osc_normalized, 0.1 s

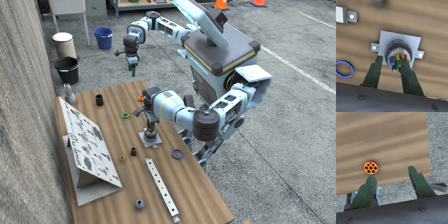R 407 -347 166, 0 0 -100, -1 -100 0, 58. L 457 97 115, 1 0 -100, -5 -100 0, 33. Base. Camera 777 828 954, -37 -64 -67, -90 42 8

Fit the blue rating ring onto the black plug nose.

[0.000, 0.000, 0.000, 0.000, 0.000, 0.000, -0.06, -0.078, 0.101, -0.041, -0.001, 0.011, 0.008, 0.14, 0.000, 0.000, 0.000]
